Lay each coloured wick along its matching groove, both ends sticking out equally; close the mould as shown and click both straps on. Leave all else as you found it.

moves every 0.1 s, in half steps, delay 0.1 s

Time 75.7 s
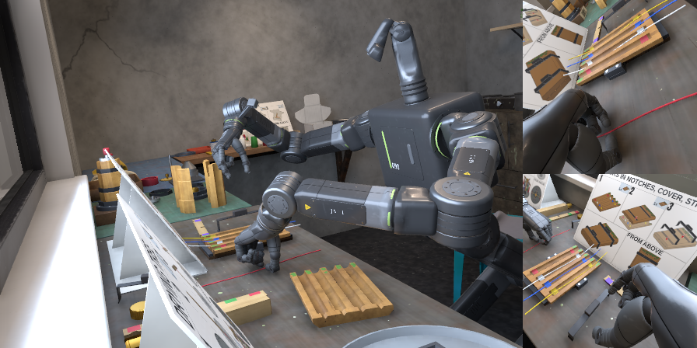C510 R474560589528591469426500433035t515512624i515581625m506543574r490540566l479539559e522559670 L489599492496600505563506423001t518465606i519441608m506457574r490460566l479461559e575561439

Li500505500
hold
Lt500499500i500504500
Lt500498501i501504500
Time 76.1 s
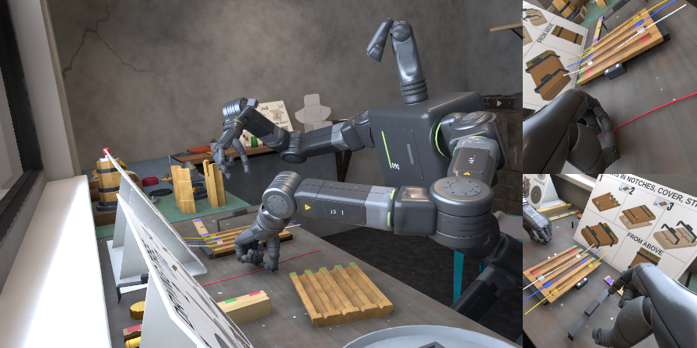C510 R474560589528591469426500433035t515512624i515581625m506543574r490540566l479539559e522559670 L489599492496600505563506423000t518463606i519447607m506457574r490460566l479461559e575561439

Lt500498501i501504500
Lt500497500i501504499
Lt500496500i500503499
hold
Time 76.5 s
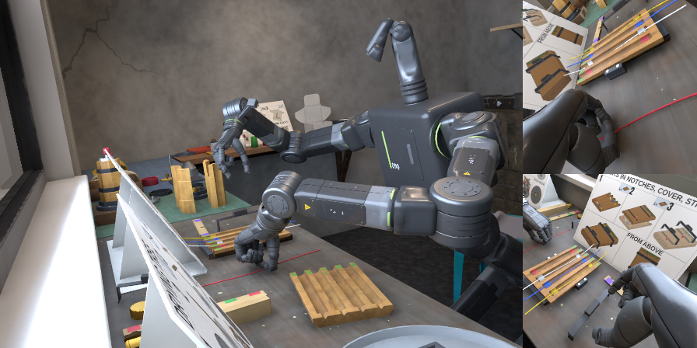C510 R474560589528591469426500433035t515512624i515581625m506543574r490540566l479539559e522559670 L489599492496600505563506423000t518461607i520450608m506457574r490460566l479461559e575561439

Lt500499499m500500499
Lt500496498i501505497m500500497r500500497l500500498
hold
L503498500m500500497r500500497l501500497
L503490500m500500497r500500497
L503480502m500500497r500500497l501499497
L503470502m500500497r500500497
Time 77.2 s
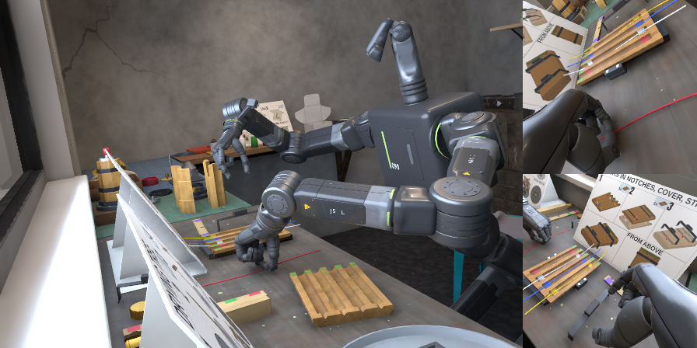C510 R474560589528591469426500433035t515512624i515581625m506543574r490540566l479539559e522559670 L489598492496600505563506423000t518461607i520450608m507456570r490460562l479461556e575561439

L505460504499502502500m500500497r500500497l500500498
L507448508498504503500m500500497r500499498l500499498e494474498
L509436514496504505500e494468498
L511428515494504505500m500499498r499499499l500499499e491466499
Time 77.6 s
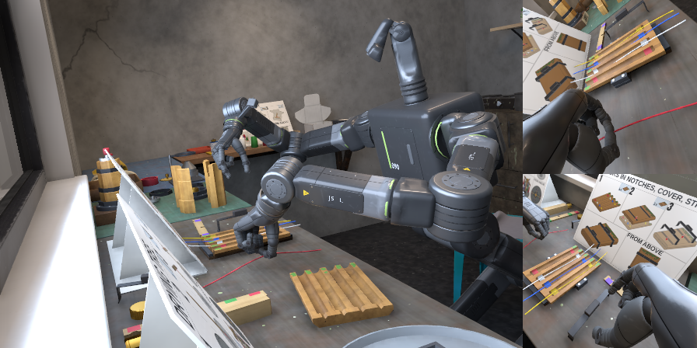C510 R474560589528591469426500433035t515512624i515581625m506543574r490540566l479539559e522559670 L490591493495600504562506422000t518461607i520450608m507456566r491460559l479460553e574557439

L509424521494506505500r499499499e485468504
L505426531492508507500e479468509
L496438549493508510500r500499499e467470518
L486458567490510510500r500499499
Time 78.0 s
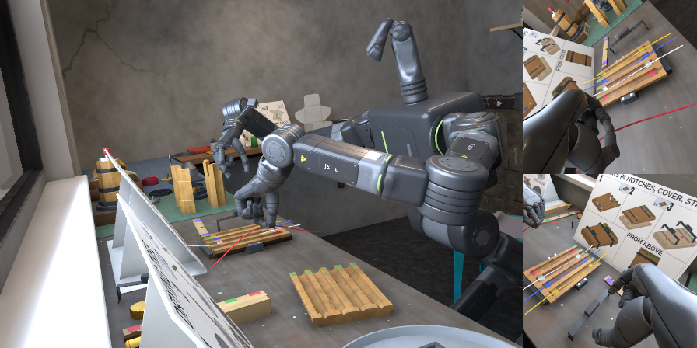C510 R474560589528591469426500433035t515512624i515581625m506543574r490540566l479539559e522558670 L491574499489599499558505419000t518461607i520450608m507455564r490459558l479459552e570549441

L480478579490510510500
L474494583490510510500
L475502578490508510500
L479504566493508510500
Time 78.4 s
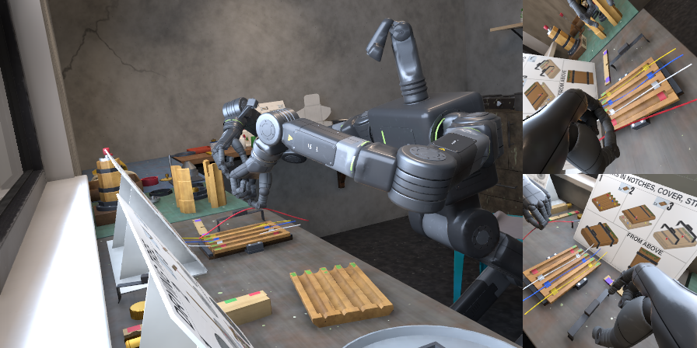C510 R474560589528591469426500433035t515512624i515581625m506543574r490540566l479539559e522559670 L486570514483598493552503415000t518461607i520450608m507455564r490458557l479459552e561547447

L484502550494506508500
L490502535495504506500
L496500519
hold
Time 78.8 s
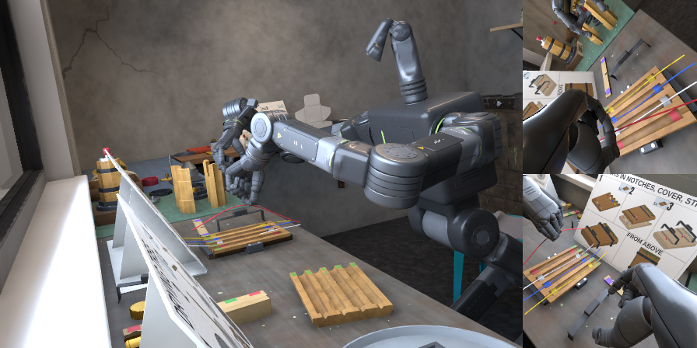C510 R474560589528591469426500433035t515512624i515581625m506543574r490540566l479539559e522558670 L482571525477597489548501412000t518461607i520450608m507455564r490458557l479459552e554546454

hold
hold
L503498500
hold
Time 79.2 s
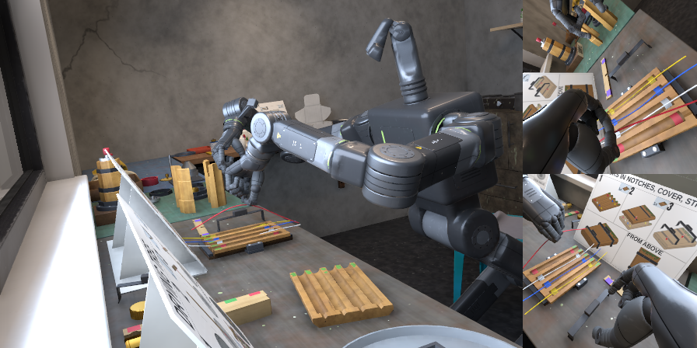C510 R474560589528591469426500433035t515512624i515581625m506543574r490540566l479539559e522558670 L482571526477597489548501412000t518461607i520450608m507455564r490458557l479459552e553546455

hold
hold
hold
hold
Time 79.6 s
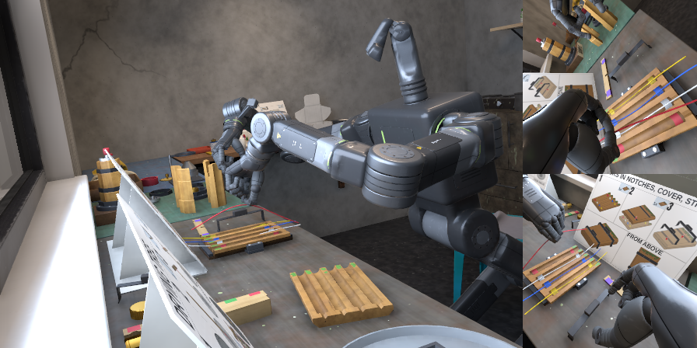C510 R474560589528591468426500433035t515512624i515581625m506543574r490540566l479539559e522558670 L482571526477597489548501412000t518461607i520450608m507455564r490458557l479459552e553546455

L494502498502504497500e494496505
L485508497504506491500
L484520495507506488500
L488532496507506488500
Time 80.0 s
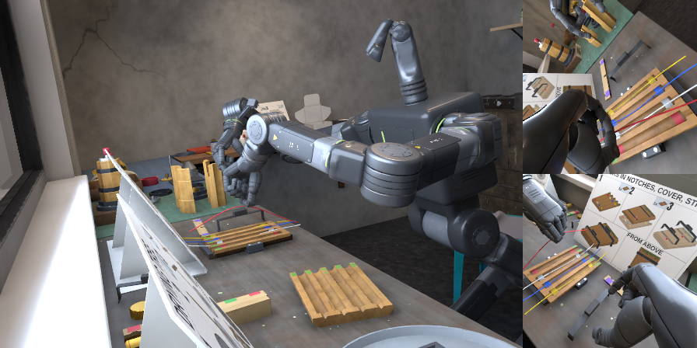C510 R474560589528591469426500433035t515512624i515581625m506543574r490540566l479539559e522559670 L480573526481598491545501411000t518461607i520450608m507455564r490458557l479459552e551547456

L497538498505504489500
L503538500504502491500
L507534500503500492500
L509530501502500494500
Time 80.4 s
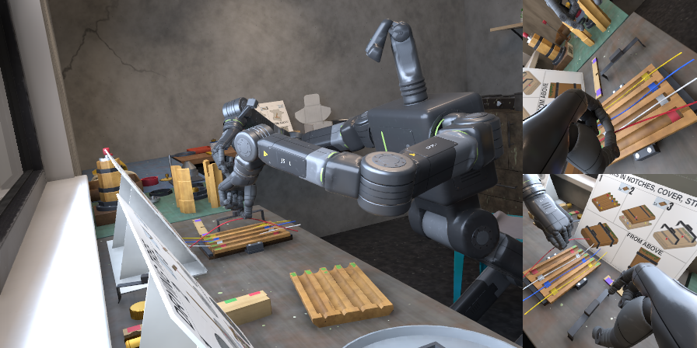C510 R474560589528591469426500433035t515512624i515581625m506543574r490540566l479539559e522559670 L479581526489599495543501410000t518461607i520450608m507455564r490458557l479459552e551552458

L509526501502500494500
L507526500502500494500
L506526499504500495500
L504524501504500495500
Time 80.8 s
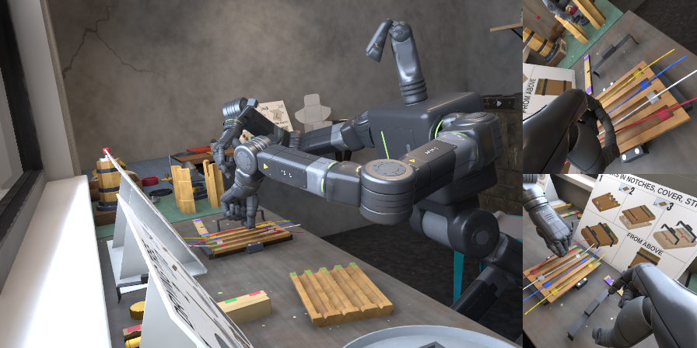C510 R474560589528591469426500433035t515512624i515581625m506543574r490540566l479539559e522559670 L480588527493600497543500410000t518461607i520450608m507455564r490458557l479459552e551555458

L504522501
L503518500501500496500
L504510498
L503502500
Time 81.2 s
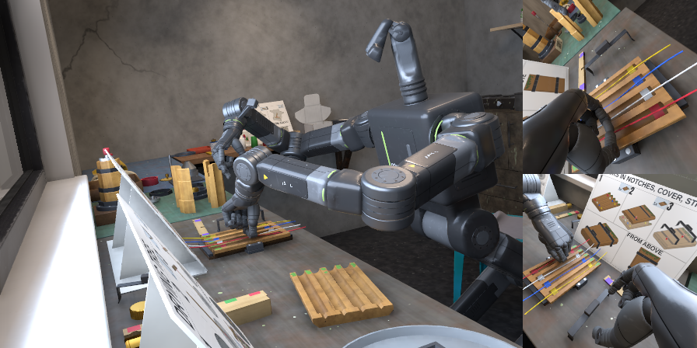C510 R474560589528591469426500433035t515512624i515581625m506543574r490540566l479539559e522559670 L481592527496600498543500410000t518461607i520450608m507455564r490458557l479459552e551557458

hold
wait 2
Lt500497498i500503498m500500501r500500501
Lt500500499i499497499m500501504r500501504l500500502
Lt500505500i499491500m500502505l500501503
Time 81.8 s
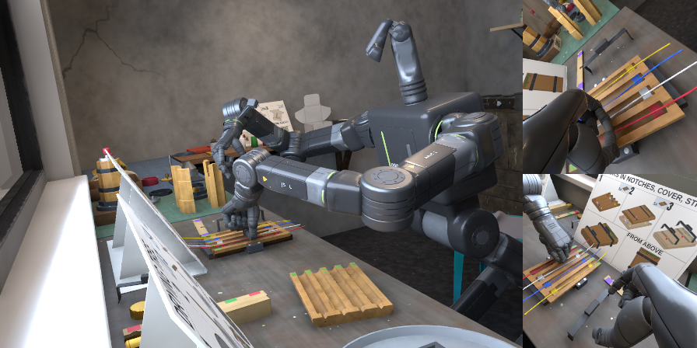C510 R474560589528591469426500433035t515512624i515581625m506543574r490540566l479539559e522559670 L481593527497600498543500410000t518461607i519450608m507456565r490458558l479459552e551557459

Lt500506500i499490500m500501507r500501507l501502506
Ll500501505
Lm500499504r500501503
Lr500500501
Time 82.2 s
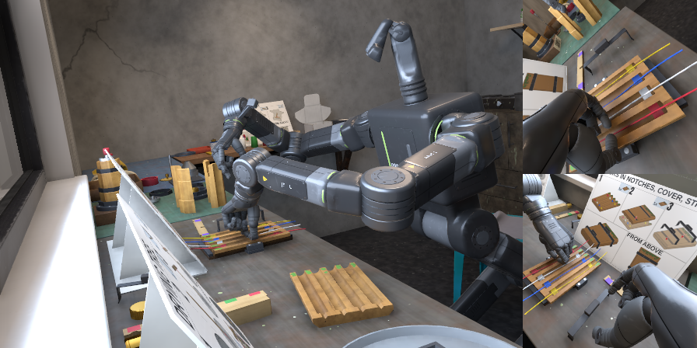C510 R474560589528591469426500433035t515512624i515581625m506543574r490540566l479539559e522559670 L481593527497600498543500410002t518466606i518440608m507457572r490460565l479461558e551557459

hold
L503490500
L503478500
L503458500e496474499
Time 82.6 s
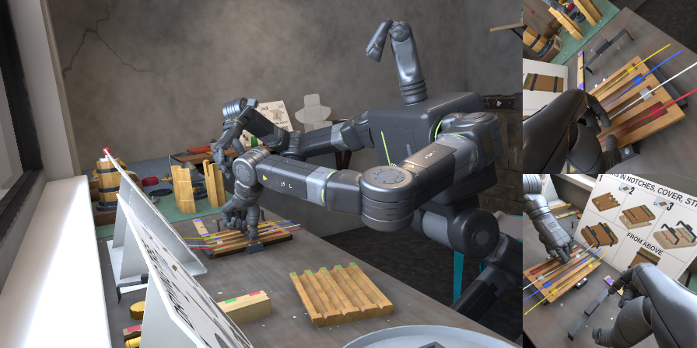C510 R474560589528591469426500433035t515512624i515581625m506543574r490540566l479539559e522559670 L481591527497600498543500410004t518467606i518439608m507456574r490460566l478461559e551556459

L501440498e494464501
L506426492500498500500
L512422487500494500500
L524432468498484503500
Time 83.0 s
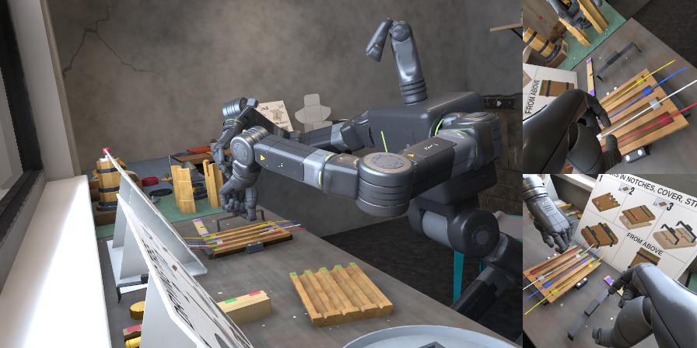C510 R474560589528591468426500433035t515512624i515581625m506543574r490540566l479539559e522559670 L481579526497600498544500410004t518467606i518439608m507456574r490460566l478461559e550551458

L539456447496474505500
L549476429495466504500
L551490426495464504500e565486441
L553496427494464505500
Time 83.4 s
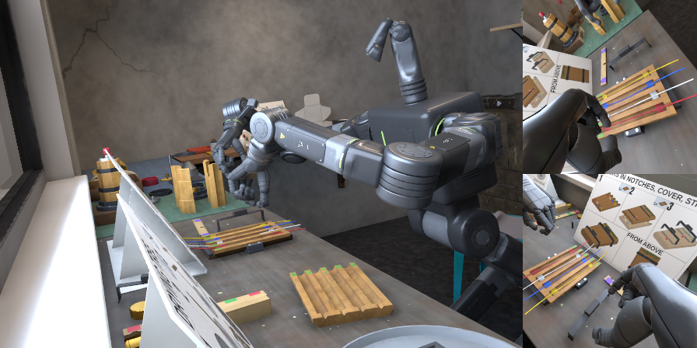C510 R474560589528591468426500433035t515512624i515581625m506543574r490540566l479539559e522559670 L491570512494600493564499424004t518467606i518439608m507456574r490460566l478461559e562545446

L552500429495466504500
L551498426495464504500
L553498424495464504500
L553498427492464504500
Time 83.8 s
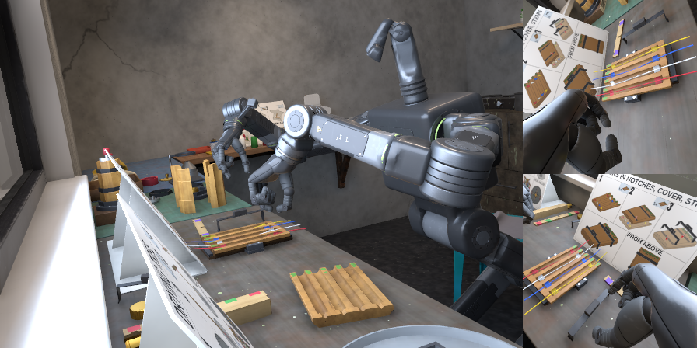C510 R474560589528591468426500433035t515512624i515581625m506543574r490540566l479539559e522559670 L500570498493599489580499441004t518467606i518439608m507456574r490460566l478461559e574544438

L552498429492464504500
L550498428495466504500
L550500428495466504500e575492478
L550500428492464504500
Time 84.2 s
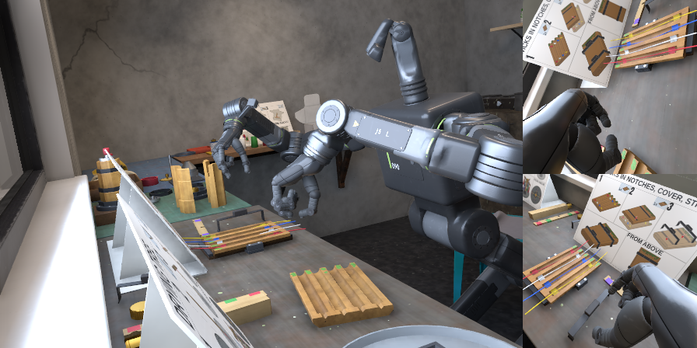C510 R474560589528591468426500433035t515512624i515581625m506543574r490540566l479539559e522559670 L510570482493598483593500464004t518467606i518439608m507456574r490460566l478461559e590544431

L552498429492464504500
L550498428495464504500
L550498428495464504500
L548498431495466504500
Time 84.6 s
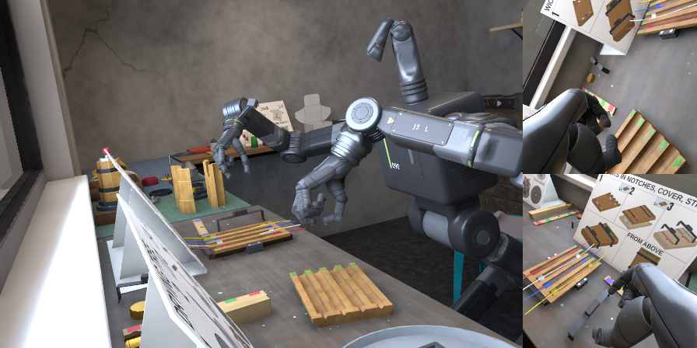C510 R474560589528591469426500433035t515512624i515581625m506543574r490540566l479539559e522559670 L522571464496597476600502494004t518467606i518439608m507456574r490460566l478461559e610543427

L545498439495470504500
L536498450495474504500
L526498464496482502500
L514498481497490500500
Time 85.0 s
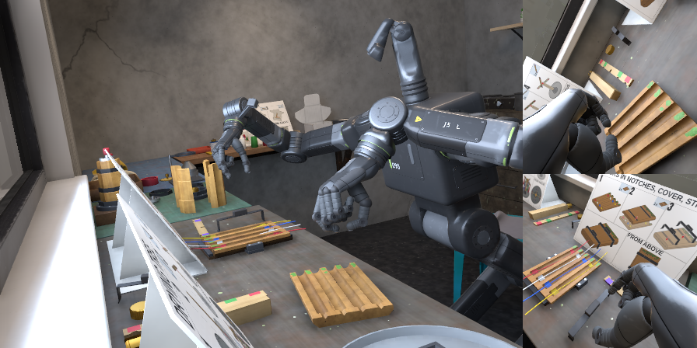C510 R474560589528591469426500433035t515512624i515581625m506543574r490540566l479539559e522559670 L530570453498596473599505511004t518467606i518439608m507456574r490460566l478461559e619543427

hold
hold
hold
hold
hold
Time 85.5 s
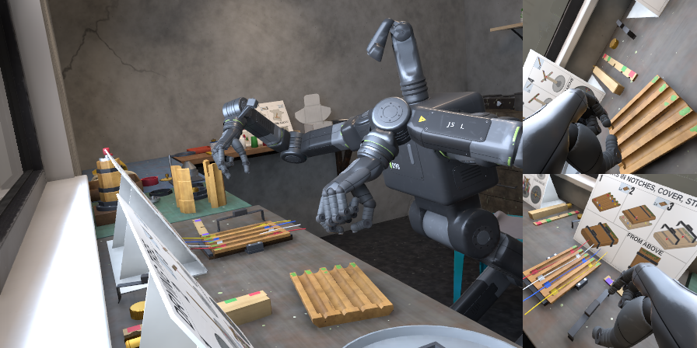C510 R474560589528591469426500433035t515512624i515581625m506543574r490540566l479539559e522559670 L531571452499596472599505514004t518467606i518439608m507456574r490460566l478461559e621543427

Lt500503504i499495506m499500504
Lt500515515i498482516m499496522
Lt501532518i502466517m498474543
Lt498537511i505464508m499449544
Lt498528501i505479500m501449525
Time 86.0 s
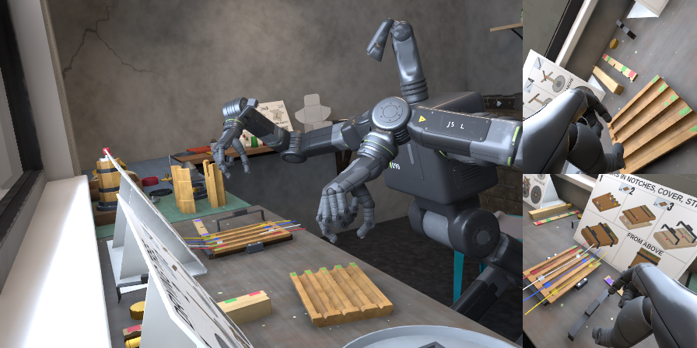C510 R474560589528591469426500433035t515512624i515581625m506543574r490540566l479539559e522559670 L531571452499596472599505514034t518484622i517418625m505451600r490460566l478461559e621542427

Lt497514498i504491498m503463506
hold
Li502496499
Lm500498500
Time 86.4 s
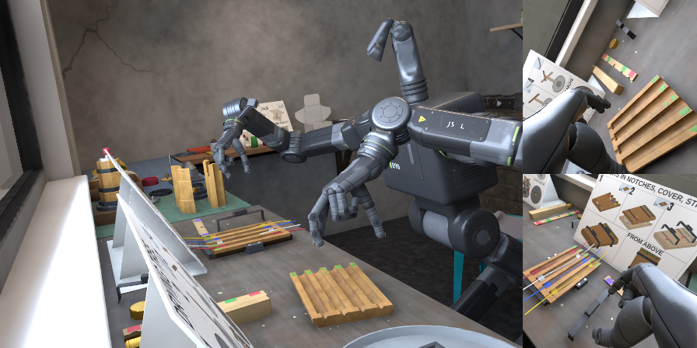C510 R474560589528591469426500433035t515512624i515581625m506543574r490540566l479539559e522559670 L531571452499596472599505514096t515512623i523396625m506396625r490460566l478461559e621542427

hold
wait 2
L503510500506500502500t500493501i500503501m500503500
L501524498513500502500t500491501i500509501m500508500
L502536497522502504500t500492501i500510501m500511500
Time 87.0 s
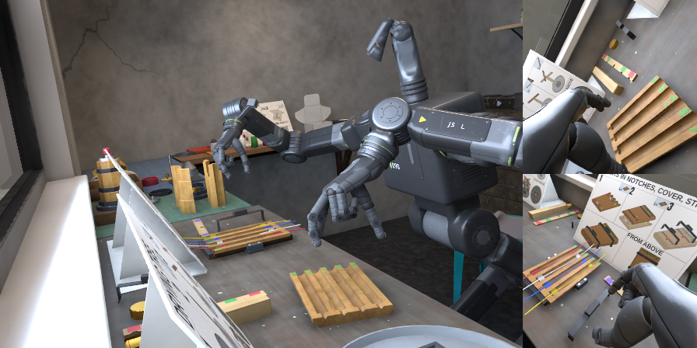C510 R474560589528591469426500433035t515512624i515581625m506543574r490540566l479539559e522559670 L531572452498597475599505514096t515508624i524397625m507396625r490460566l478461559e623543428

L502546497526502504500t500495500i500503499m500505500
L502546497526500504500i500502499m500504500
L503544500524500505500t500490501i500502500m500504500r500500499
L503538500515500503500t500499500i500501500m500502500r500500501
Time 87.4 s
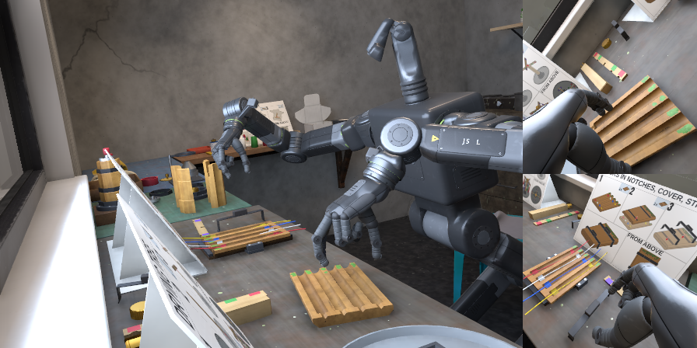C510 R474560589528591469426500433035t515512624i515581625m506543574r490540566l479539559e522559670 L531581452496600491599505514081t515501624i524405625m507404625r490460566l478461559e629543428

L503532500509500501500t500502500r500500501
L502528501
L502526501
L502524501
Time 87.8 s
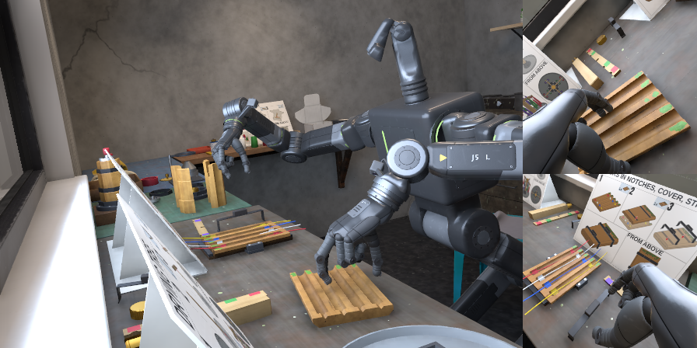C510 R474560589528591469426500433035t515512624i515581625m506543574r490540566l479539559e522559670 L531590452495600499599505515079t515500625i524406625m506406625r490460566l478461559e632544429

L503520500
L502512501
hold
hold
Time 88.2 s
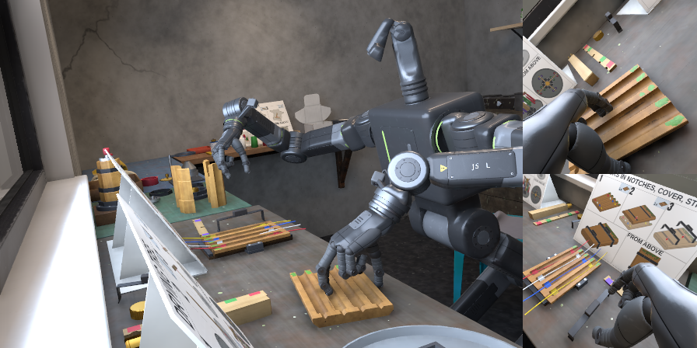C510 R474560589528591469426500433035t515512624i515581625m506543574r490540566l479539559e522559670 L531593452495600499599505515079t515500624i524406625m507406625r490460566l478461559e632544429

Lt500496500i500505500m500505500
hold
Lt500496500i500505500m500505500
Lt500496500i500501500m500505500
Lt500496500m500505500
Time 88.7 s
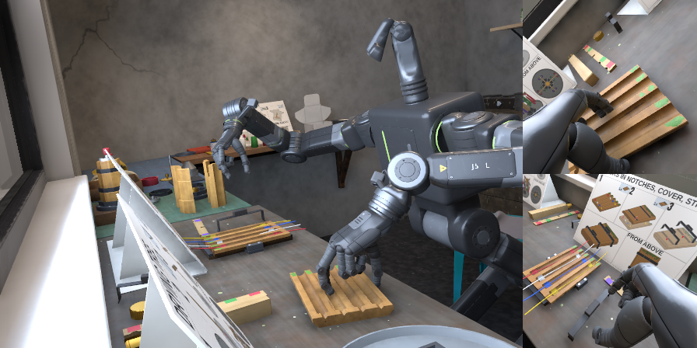C510 R474560589528591469426500433035t515512624i515581625m506543574r490540566l479539559e522559670 L530593452494600499599506514071t515496624i524410625m506409625r490460566l478461559e632544429

Lt500499500i500502500m500501500
Lt501483500i499511501m500509500r500500498l501500499
Lt502464495i499520499m500518498r500500497l501500497
Lt504452489i498526498m499524496r500500497
Lr500500497l501500497
Lt504453488i498526497m499525495r500500497
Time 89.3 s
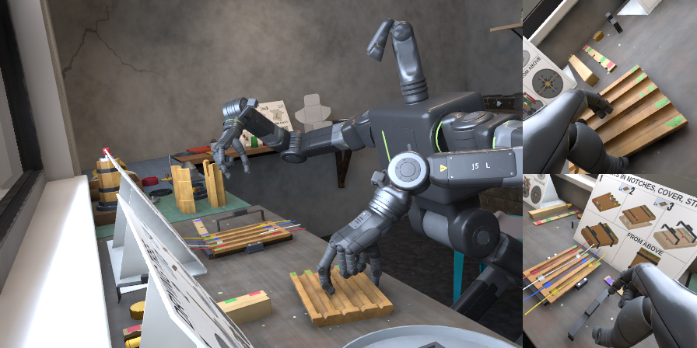C510 R474560589528591469426500433035t515512624i515581625m506543574r490540566l479539559e522559670 L530593452494600499599506514067t515493625i523412625m506411625r490460563l479461556e632544429

Lr500500497l500500498
Lr500500497l500500498
hold
Lr500499497l500499498
L503492500
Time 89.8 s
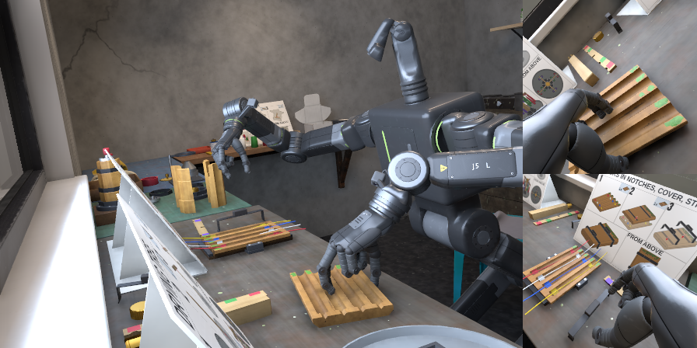C510 R474560589528591469426500433035t515512624i515581625m506543574r490540566l479539559e522559670 L530593452494600499599506514067t515493625i523411625m506411625r490460559l479460553e632544429

L503480500
L496468509500498500500r499499499l500499499
L488458526499496502500
L481464553500490500500
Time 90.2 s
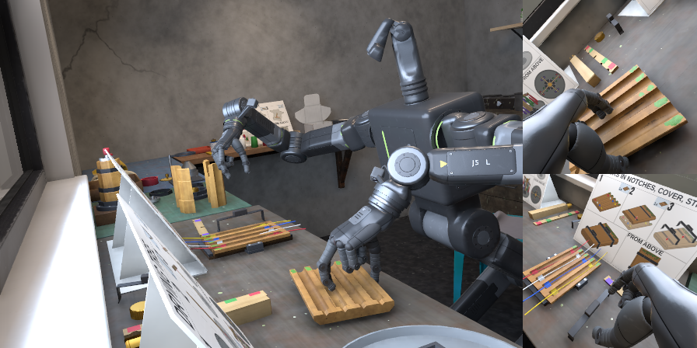C510 R474560589528591469426500433035t515512624i515581625m506543574r490540566l479539559e522559670 L530590452495600499599505515066t515493625i523411625m506411625r490459557l478459552e631544429

L470480579500484500500t503453488r500499499e411510490
L462492596500480500500e384512492
L459494601499480502500e367514502
L460496602499480502500e359514514
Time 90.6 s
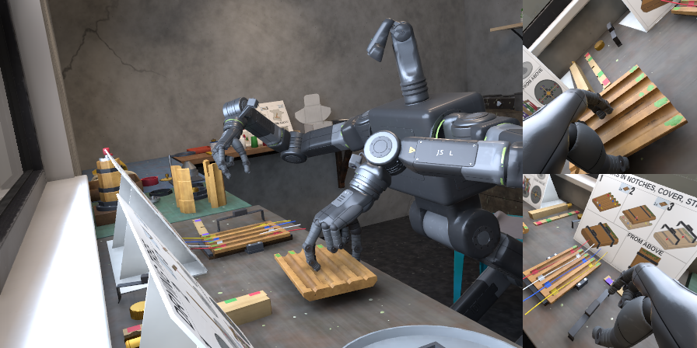C510 R474560589528591469426500433035t515512624i515581625m506543574r490540566l479539559e522559670 L524586468495600499597505525066t515493625i523412625m506411625r490458556l478459551e614546427

L462498603500480500500e349512531
L462500596500480500500e358512542
L465504588499482502500e374512551
L476514567499488502500e410514546
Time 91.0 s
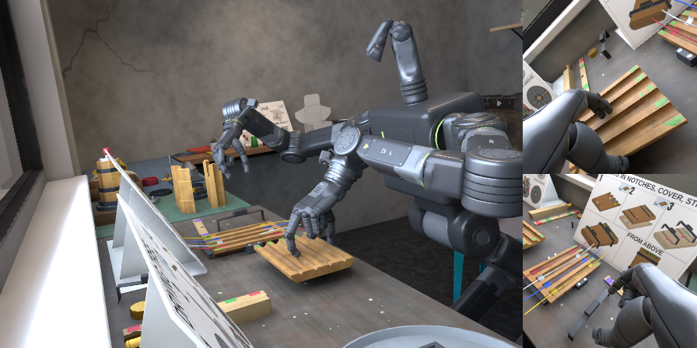C510 R474560589528591469426500433035t515512624i515581625m506543574r490540566l479539559e522559670 L515586491496600498591505541066t515493625i523412625m506411625r490458556l478459551e577549436

L489526532500494500500e461516523
L500528507e492516507
L503524500e503514500
L503514500e501508498
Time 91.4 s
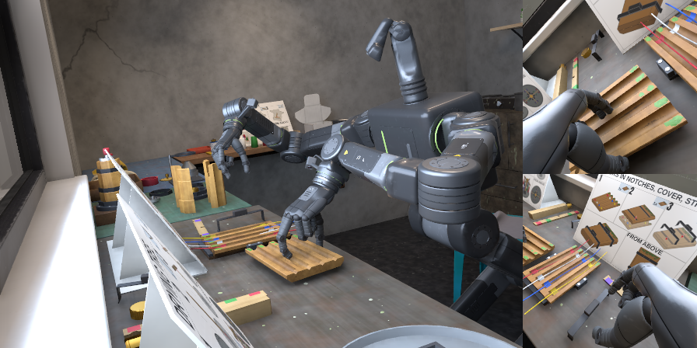C510 R474560589528591469426500433035t515512624i515581625m506543574r490540566l479539559e522558670 L512591498496600497589505545066t515493625i523412625m506411625r490458556l478459551e572552440

L501504498
hold
hold
hold
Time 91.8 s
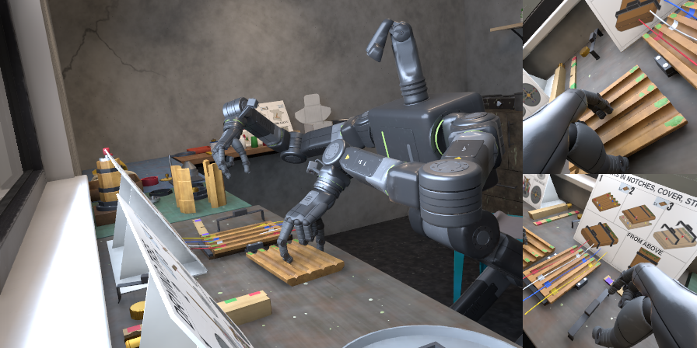C510 R474560589528591469426500433035t515512624i515581625m506543574r490540566l479539559e522559670 L512593498495600497589506545067t515493625i523412625m506411625r490458556l478459551e572553439

L503502500t501475497i500513499m500513498
Lt499500500i500500501m500501500
Lt500501500i500499500m500499500
L503500500t500501500i500499500m500498500
Lt500501500i500499500m500498500
Lt500502500i500498500m500498500
Lt500509499i500491500m500491500r500500503l500501502
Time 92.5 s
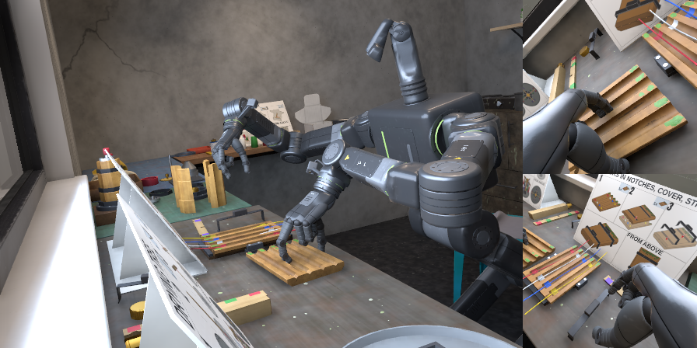C510 R474560589528591469426500433035t515512624i515581625m506543574r490540566l479539559e522559670 L512593498495600497589506545073t514496625i523408626m506408625r490458556l478459551e572553439

Lt501506500i500491500m500490501r500501504l501502505
Lt501503500i500495500m500491500r500503504
Lt500499500i500498499m500497500r500501505l500501502
Lt500498500r500500504l500500502
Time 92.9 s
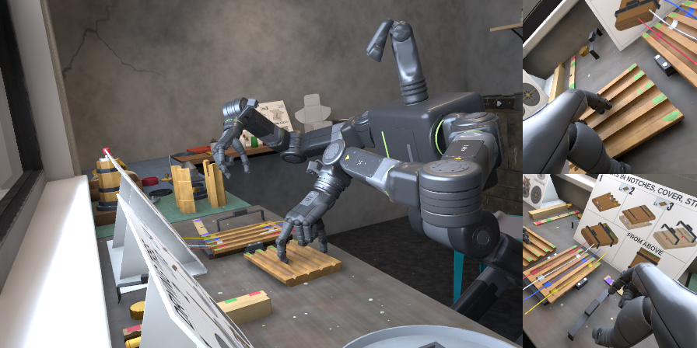C510 R474560589528591469426500433035t515512624i515581625m506543574r490540566l479539559e522559670 L512593498495600497589505545087t515502624i523401626m506399625r490460562l479461556e572553439

Li501500500m501500500r500499503
Li500502500r500500502
Li500504500r500500502l500500502
hold
Li500503500m500501500r500500501
Ll501500501
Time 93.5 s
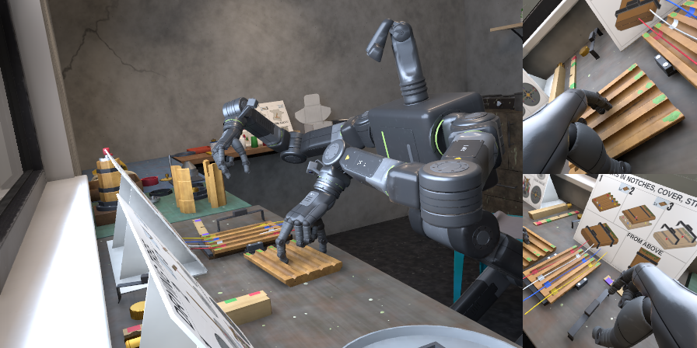C510 R474560589528591469426500433035t515512624i515581625m506543574r490540566l479539559e522559670 L512593498495600497589506545083t515501624i523404625m506400625r490459566l478461559e572553439

hold
Li500502500
hold
R507498488 Lm500501500
R515500469500502500500 Li501503501
R526504444502506501500e487500483 L503492500
R537506423502508504500 L503478500
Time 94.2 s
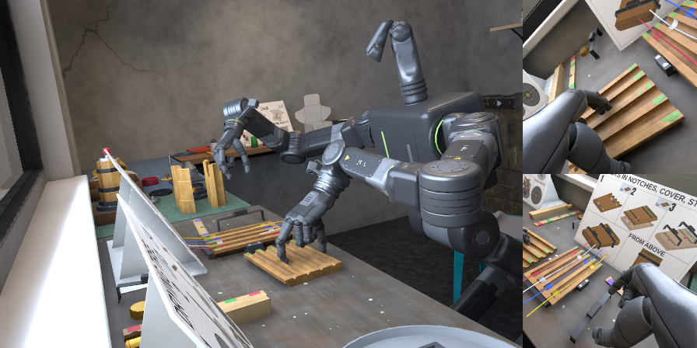C510 R475560586528591468425500434035t515512624i515581625m506543574r490540566l479539559e521559669 L512593498495600497589505545083t515501624i524405625m506401625r490460566l479461560e572553439

R543506410504508505500 L501466498m500501500
R545508404504508505500 L501462498m500502500
R545508401502508504500 L500454500i499499500m500503500
R546508400502508504500 L502442501m500504500
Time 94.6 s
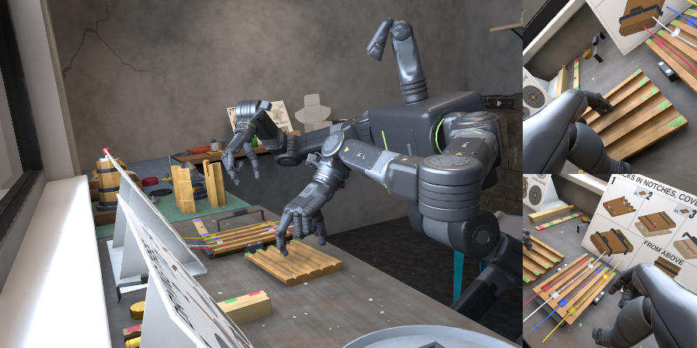C510 R484563565523592469421499439035t515512624i515581625m506543574r490540566l479539559e513560657 L512587498496600497589505545080t515501624i524407626m506403625r490460566l479461560e571549440

R545508401502508504500 L504428491502502501500
R546508400504508505500 L509420477504508501500
R547508401504508505500 L516428455507516500500
R547508401502508504500 L521444431510524500500
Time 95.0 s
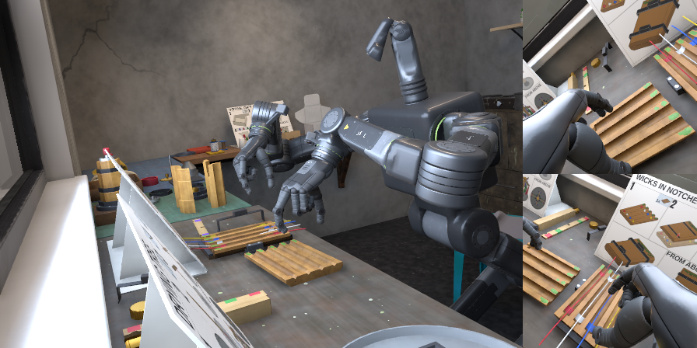C510 R492565547519593470418498443035t515512624i515581625m506543574r490540566l479539559e507560643 L513574496495600499590505543079t515501624i523406626m506406625r490460566l479461560e573544438

R546508403502508504500e479488400 L524458416513530499500e619494456
R543508403504508505500 L525468412513532499500e622498465
R542508405504510505500 L525470414513532499500e611502477
R543510403502510504500 L524470413513532499500
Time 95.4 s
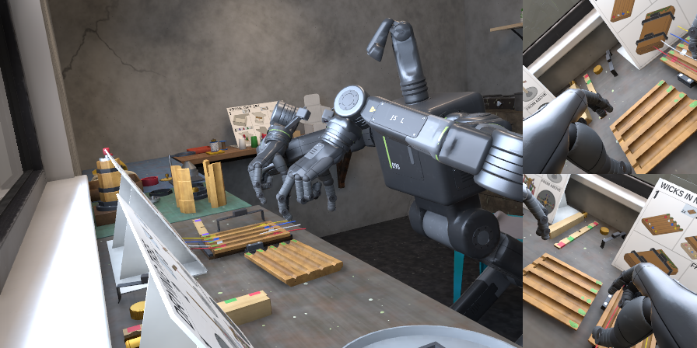C510 R501567525514595471415497448035t515512624i515581625m506543574r490540566l479539559e502558622 L517564480497600508597501524079t515501624i523406626m506406625r490460566l479461560e596542429

R542508409502508504500 L524470413513532499500
R540508415502506504500 L524472413513532499500
R533504430499506504500 L523472418512530501500
R523502455500504503500 L522474429512528501500
